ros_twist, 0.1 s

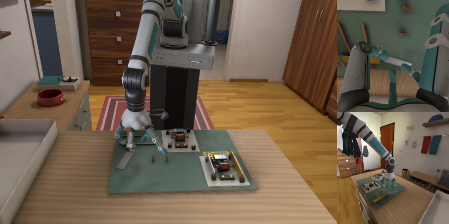R 688 -11 67, -2 0 -100, 80 -61 -1, 39, tips 0 -28 132, 111 -36 131, 17 22 133, -16 23 132, -112 -37 129. Base. Camera 1459 221 618, -88 -14 -46, -18 98 4

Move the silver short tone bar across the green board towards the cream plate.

twist: {linear: {x: 0.059, y: -0.068, z: -0.024}, angular: {x: -0.04, y: -0.02, z: -1.44}}
gripper: {position: 0.039}
thumb: {thumb_x: 0.000, thumb_y: 0.000, thumb_z: 0.000}
index: {index_x: 0.000, index_y: 0.000, index_z: 0.000}
middle: {middle_x: 0.000, middle_y: 0.000, middle_z: 0.000}
ring: {ring_x: 0.000, ring_y: 0.000, ring_z: 0.000}
little: {little_x: 0.000, little_y: 0.000, little_z: 0.000}
cmd_vel: {linear: {x: 0.000, y: 0.000}, angular: {z: 0.00}}
